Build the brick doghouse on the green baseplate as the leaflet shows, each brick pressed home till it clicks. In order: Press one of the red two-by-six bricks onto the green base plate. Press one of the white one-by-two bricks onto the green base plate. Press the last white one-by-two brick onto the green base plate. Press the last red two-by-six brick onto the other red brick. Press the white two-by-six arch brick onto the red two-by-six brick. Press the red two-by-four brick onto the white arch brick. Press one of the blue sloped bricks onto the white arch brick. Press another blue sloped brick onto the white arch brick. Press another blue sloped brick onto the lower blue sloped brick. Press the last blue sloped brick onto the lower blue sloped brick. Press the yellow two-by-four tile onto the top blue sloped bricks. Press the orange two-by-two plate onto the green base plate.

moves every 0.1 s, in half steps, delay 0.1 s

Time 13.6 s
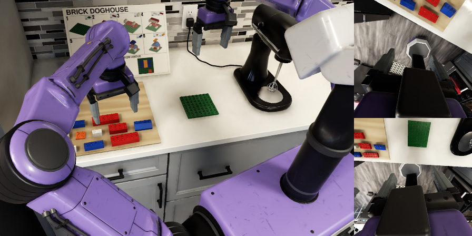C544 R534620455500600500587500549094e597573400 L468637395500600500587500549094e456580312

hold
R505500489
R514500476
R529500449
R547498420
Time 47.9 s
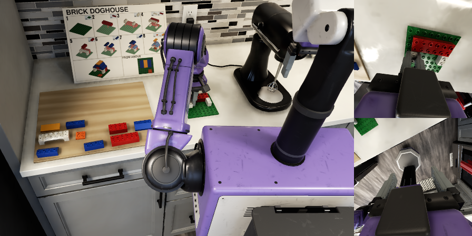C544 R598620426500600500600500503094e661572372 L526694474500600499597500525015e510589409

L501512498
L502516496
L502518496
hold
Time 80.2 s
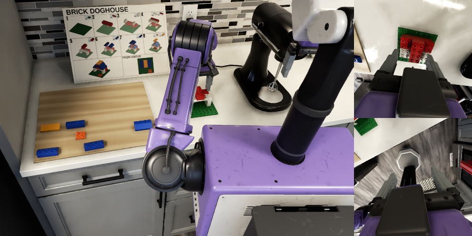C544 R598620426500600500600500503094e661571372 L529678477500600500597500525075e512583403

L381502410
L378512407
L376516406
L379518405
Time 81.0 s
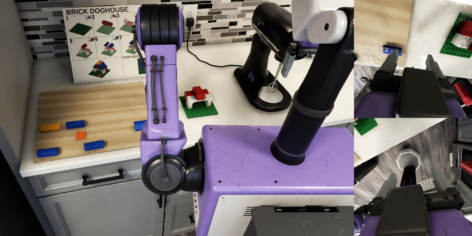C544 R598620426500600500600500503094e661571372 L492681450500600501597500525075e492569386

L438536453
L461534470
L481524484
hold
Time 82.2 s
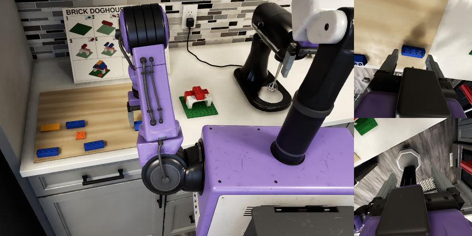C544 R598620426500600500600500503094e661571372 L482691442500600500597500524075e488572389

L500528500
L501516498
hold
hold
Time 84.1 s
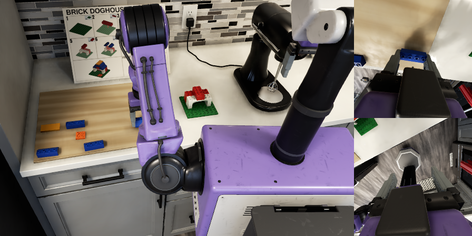C544 R598620426500600500600500503094e661571372 L482688442500600500596500529063e489570387

L547438531500454500500
L562454543500450500500
L570466549500448500500
L575478551500448500500
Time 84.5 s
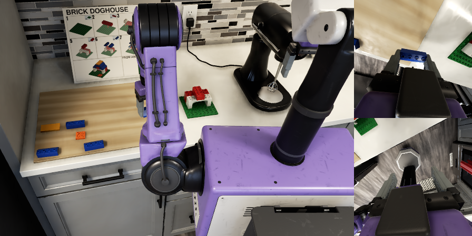C544 R598620426500600500600500503094e661572372 L491679448499600500585501552063e497568386

L575484551500448500500
L577488552501448498500
L577492552501448498500
L579492553501448498500
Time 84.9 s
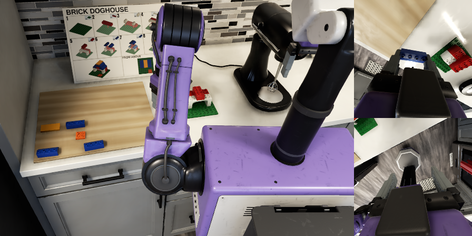C544 R598620426500600500600500503094e661572372 L502677456499600500567501574063e508571390

L580494551500446500500e549526528
L579492553500446500500e531526528
L577492552500448500500e519526529
L577492552501448498500e517528530
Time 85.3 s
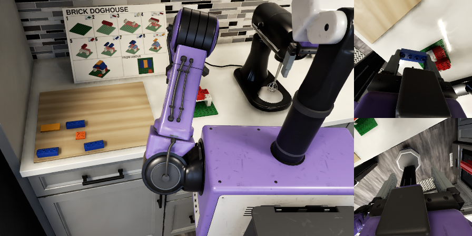C544 R598620426500600500600500503094e661572372 L515676464499600499543501590063e514575394

L577492552501448498500e514530531
L577494552500446500500e511532534
L577496552500446500500e506538538
L577498552502446501500e505542540
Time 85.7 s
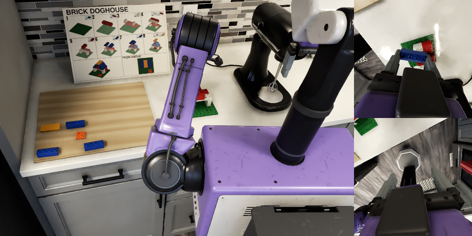C544 R598620426500600500600500503094e661571372 L527675472500600499516501599063e516580400

L577502552502448501500e505546540
L573506548502450501500e507550541
L565512544500454500500e511552538
L550520535501460498500e512546530
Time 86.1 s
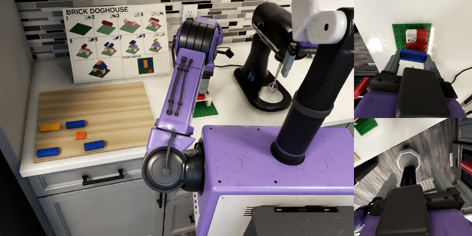C544 R598620426500600500600500503094e661572372 L537675479499600499492501600063e517586405

L534526523501470498500
L518530513503480499500
L508532506
L502532501
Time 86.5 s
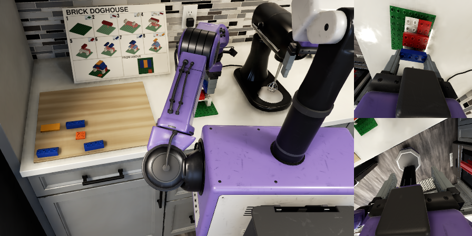C544 R598620426500600500600500503094e661572372 L542680483500600499475501597063e519593409

L500530500
L500524500500500500500
L500518500
L500514500
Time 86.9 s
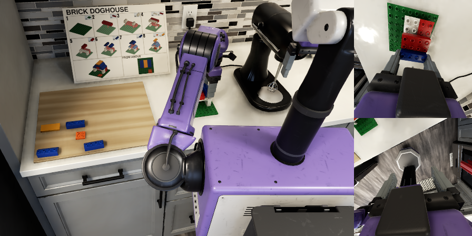C544 R598620426500600500600500503094e661572372 L542684483500600499475501597063e520595410

L500510500
hold
hold
hold
hold
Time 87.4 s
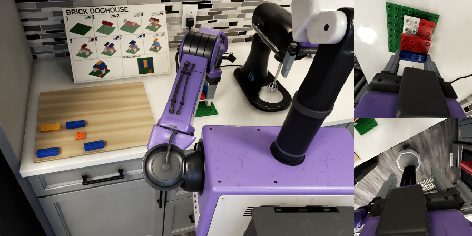C544 R598620426500600500600500503094e661572372 L543685483500600500475500597063e520595411

L495504497
L491504496
L489504495
L493506497
L496514498
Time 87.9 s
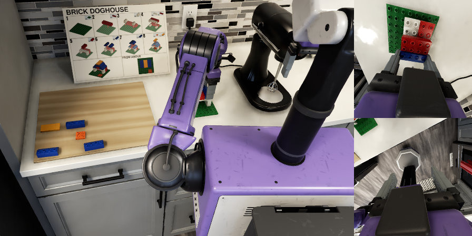C544 R598620426500600500600500503094e661572372 L542685483500600500475500597063e519595410

L500522500
L500530500
L500538500
L500538500
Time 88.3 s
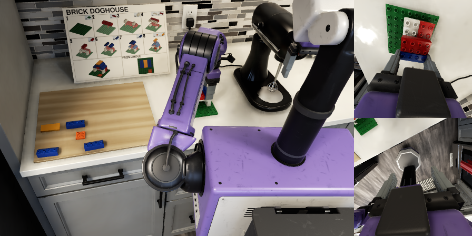C544 R598619425500600500600500503094e661571372 L542686483500600501475499597063e520595411

L500532500
L500518500
L500504500
L500502500
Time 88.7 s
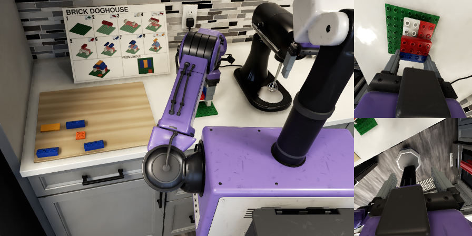C544 R598620426500600500600500503094e661572372 L542686483500600500475500597063e520595411

hold
hold
hold
L500500500498500499512
L500496500
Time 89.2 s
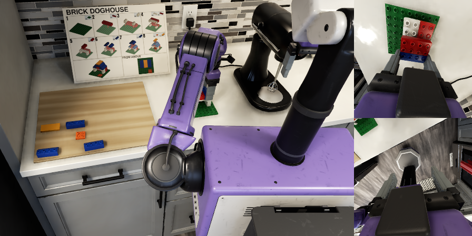C544 R598620426500600500600500503094e661572372 L542686483500600500475500597063e520595410

L500482500
L496464498500502500500
L475448484500514500500
L446444463499526502500
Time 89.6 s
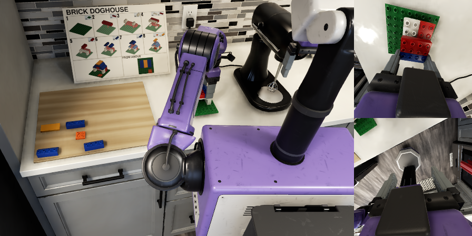C544 R598620426500600500600500503094e661572372 L541682483500600500476500597064e519593409

L417454443500538500500
L394472430500546500500e424424451
L382488422500550500500e411430449
L378498417498552499500
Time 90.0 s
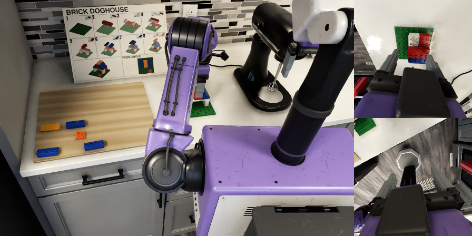C544 R598620426500600500600500503094e661572372 L527676473500600500498500600075e509581402

L378504417497554501500
L378506416497554501500
L376508417499554502500
L377510415500552500500
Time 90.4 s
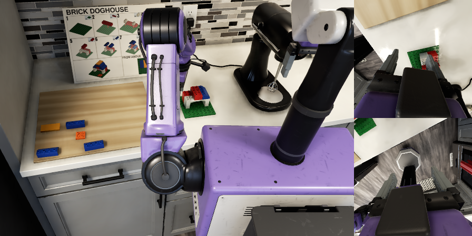C544 R598620426500600500600500503094e661572372 L510677462500600500523500597075e498575396

L376510417500552500500e398482436
L376510417497552501500e395490432
L376510417497554501500
L376510417497554501500
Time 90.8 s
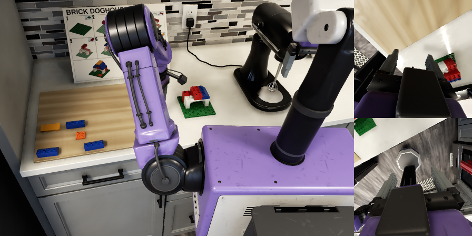C544 R598620426500600500600500503094e661572372 L488678448500600500552500585075e478571383

L376512417499554502500
L378512416499552502500
L380514417498552499500e464496432
L382514417498552499500e517476459
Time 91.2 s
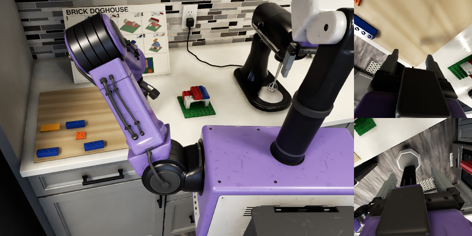C544 R598620426500600500600500503094e661572372 L469680435500600500574499567075e465572370

L381516419499550502500e548468483
L382516422499550502500e545474495
L391520431501546503500e521488497
L405524439499540502500e499500497
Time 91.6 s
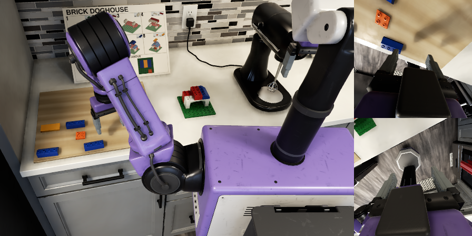C544 R598620426500600500600500503094e661572372 L452683423501600500589499545075e470568367

L427528454499532502500e489506504
L451528468499522502500e488508507
L475520484499514502500e493506510
hold
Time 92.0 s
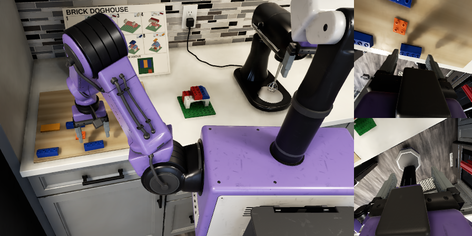C544 R597620426500600500600500503094e661572372 L442687417501600500595499531075e468569368

hold
hold
hold
L498512499
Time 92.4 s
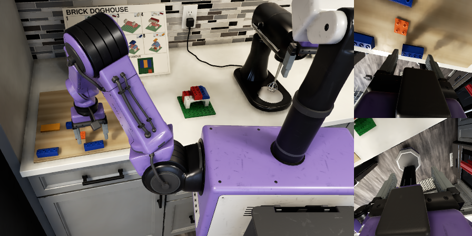C544 R598620426500600500600500503094e661572372 L442687417500600500595500530075e468569368

L500522500e500506522
L500534500e502510534
L500540500
L500536500
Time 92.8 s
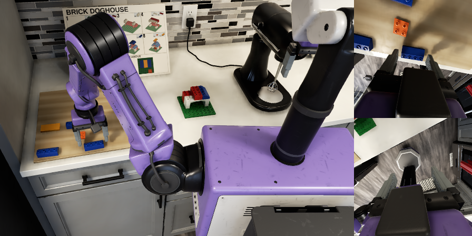C544 R598620426500600500600500503094e661571372 L442691417500600500595500530075e468570371

L500528500
L500518500
hold
hold
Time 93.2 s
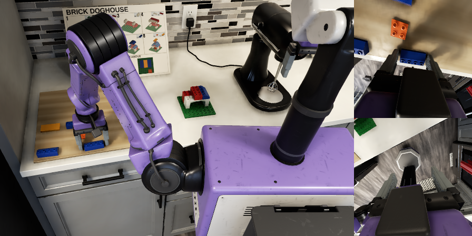C544 R598620426500600500600500503094e661572372 L442695417500600500595500530075e467572375

hold
hold
L500500500500500500460
L500500500500500500460
L500500500500500500460
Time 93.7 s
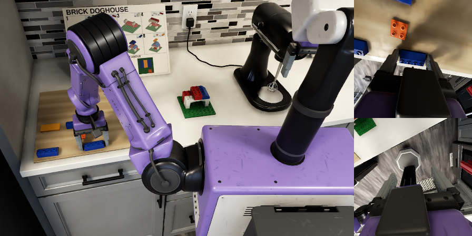C544 R598620426500600500600500503094e661572372 L442695417500600500595500530062e467572375

L500500500500500500490
L500498500500500500490
L500498500500500500490
L500490500
L500476500
L505452503500494500500
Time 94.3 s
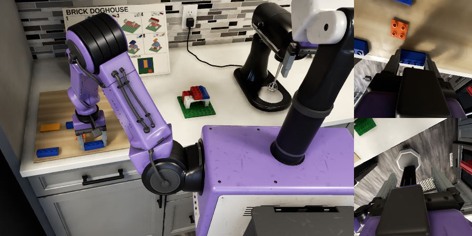C544 R598620426500600500600500503094e661572372 L442694417500600500595500530063e468572374

L517428510500484500500e554466479
L536420526500472500500e576464494
L560428546500460500500
L582446561500454500500
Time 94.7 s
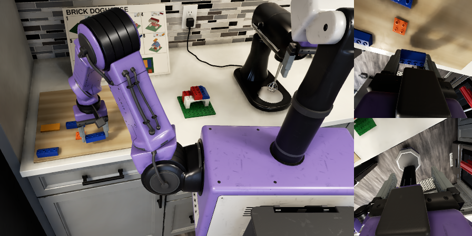C544 R598620426500600500600500503094e661571372 L446683420500600500591500541063e477567372

L593462571500450500500
L597476575501450498500
L601484577501450498500
L602488575501450498500
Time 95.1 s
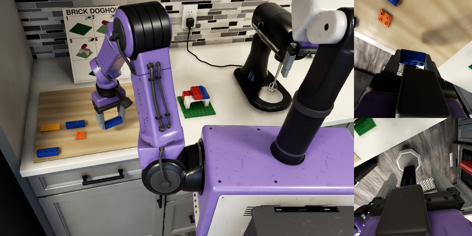C544 R598620426500600500600500503094e661571372 L460678432499600500577501564063e491565378

L604492576501450498500
L604492576501450498500
L604494578501448498500
L603494578501448498500e563522535
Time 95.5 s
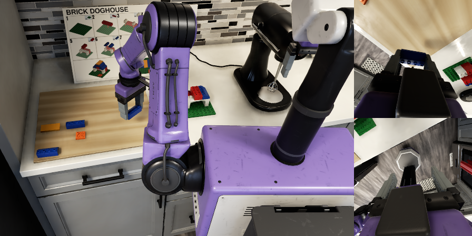C544 R598620426500600500600500503094e661571372 L476676443500600500556501583063e503568385

L603494578501448498500e560526533
L604494576501450498500e555528533
L604494576500450500500e540526532
L604494576500450500500e527526531
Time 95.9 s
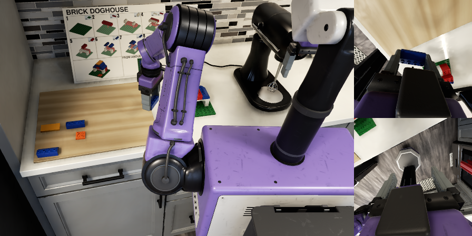C544 R598620426500600500600500503094e661572372 L492675455500600500532500595063e512572390

L602494575500450500500e513526533
L601496577503448499500e507530537
L601498577503448499500e505534540
L598502573503450499500e503538546
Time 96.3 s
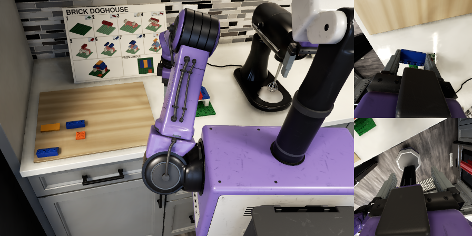C544 R598620426500600500600500503094e661572372 L506675466500600499508501600063e514575394

L591508570501454498500e505542546
L576516558501460498500e506542543
L556524544503466499500e501538536
L535530528502476501500e498530528
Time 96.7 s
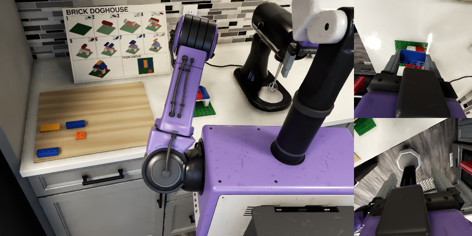C544 R598620426500600500600500503094e661571372 L521677477500600499482501598063e515583403

L519532516
L508532506
L504530502
L500526500
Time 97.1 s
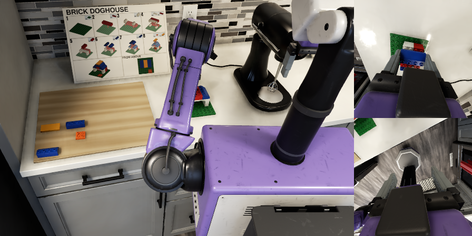C544 R598620426500600500600500503094e661571372 L523682479500600500476500597063e515586406

L498522499
L498516499
L500512500
L500508500
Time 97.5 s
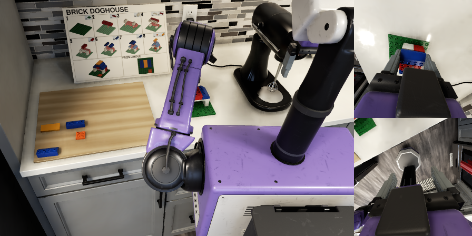C544 R598620426500600500600500503094e661571372 L523685479500600500476500597063e515588407

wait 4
L503504499
L504504500
hold
L504506500
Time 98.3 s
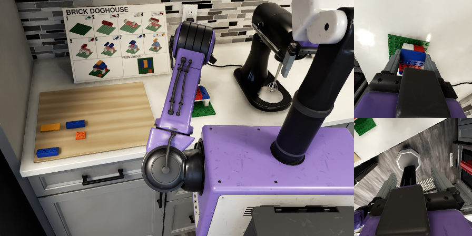C544 R598620426500600500600500503094e661571372 L524685479500600500476500597063e515588407

L502512501
L500520500
L500530500
L498538499
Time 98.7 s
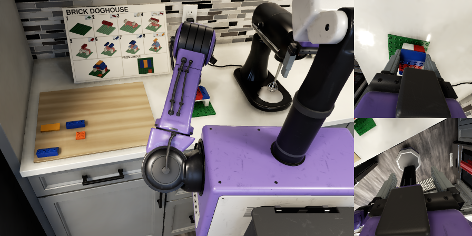C544 R598619425500600500600500503094e661571372 L524685479500600501476499597063e515588407

L498538499
L498530499
L498518499
L498504499
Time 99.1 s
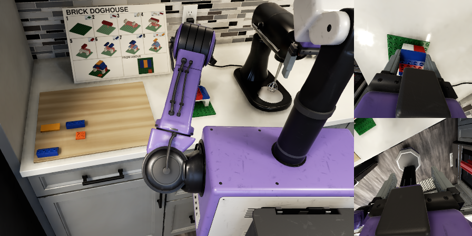C544 R598619425500600500600500503094e661571372 L524686479500600501476499597063e515589407

L500502500
hold
hold
hold
hold
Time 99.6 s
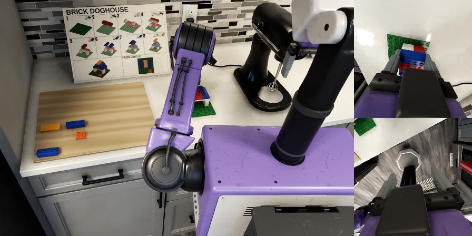C544 R598620426500600500600500503094e661571372 L524686479500600501476499597063e515588407

L498500499498500499512
L498496499
L498482499
L495462497500502500500
L471448482500514500500
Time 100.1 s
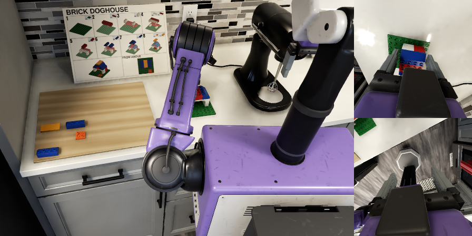C544 R598620426500600500600500503094e661571372 L523685479501600500476500597075e515587406

L442444464500526500500
L409456444500538500500
L389472432500544500500
L375488423499548502500
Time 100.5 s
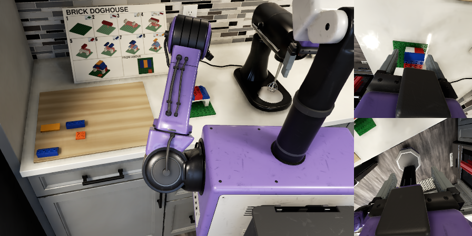C544 R598620426500600500600500503094e661571372 L514677473500600501489499599075e508579400

L370498420497550501500
L370504418497550501500
L370506418498550499500e401474447
L369508418500550500500e399480443
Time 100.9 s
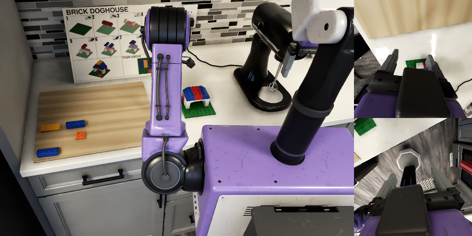C544 R598620426500600500600500503094e661571372 L494676461500600500516500599075e494572392

L369508418500550500500e398486440
L369510418499552502500e403492438
L369510418497552501500
L368510419497552501500
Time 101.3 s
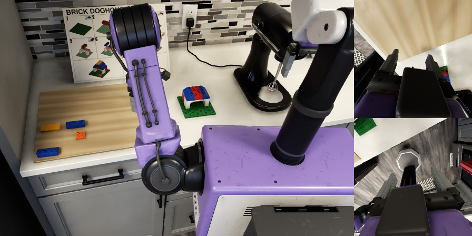C544 R598620426500600500600500503094e661571372 L474677449501600501542499591075e478570382

L368510419499550502500
L368510419499550502500
L369510418499550502500e435514432
L369510418499550502500e457508446
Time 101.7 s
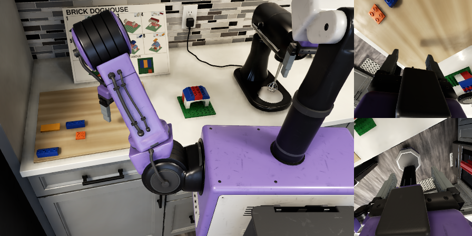C544 R598620426500600500600500503094e661572372 L454679437501600501565499576075e465572371

L369510418499550502500e481502466
L368510419499550502500e493500483
L368510419499550502500e491504491
L368514419499550502500e483510494
